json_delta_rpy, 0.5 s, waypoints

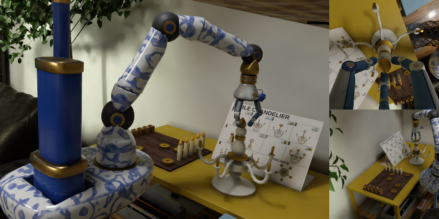R 425 -285 271, 0 -1 -100, -51 86 0, 37, tips 0 -27 146, 23 13 146, -23 13 146. Base. Camera -631 -772 582, 75 62 -25, 65 -76 7

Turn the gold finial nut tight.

{"arm": {"position": {"x": -0.1, "y": -0.2, "z": -0.4}, "rotation": {"roll": 0.0, "pitch": 0.0, "yaw": 3.8}, "grip": 0.19, "thumb": {"thumb_x": 0.0, "thumb_y": 7.7, "thumb_z": 0.6}, "index": {"index_x": -2.8, "index_y": -2.0, "index_z": 0.0}, "middle": {"middle_x": 3.5, "middle_y": -1.6, "middle_z": 0.8}}, "base": {"forward": -0.1, "left": 0.2, "turn_left": 0.0}}
